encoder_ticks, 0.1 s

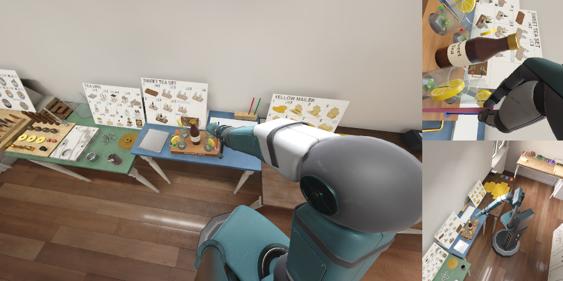R joints -64 22 121 -11 -40, 315 493 195, 48 9 -88, -8 100 6, 0, tips 16 38 124, 16 56 125, 7 45 63. Torso joints 674. Base. Head 44 57. Camera -10 222 792, 38 38 -84, 70 -71 0
1324,2296,3426,1919,1594,0,16,38,124,16,56,125,7,45,63,674,0,0,2048,2553,2702

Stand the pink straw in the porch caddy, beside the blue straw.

1325,2302,3434,1898,1596,0,17,48,121,18,46,121,7,45,63,674,0,0,2048,2553,2702
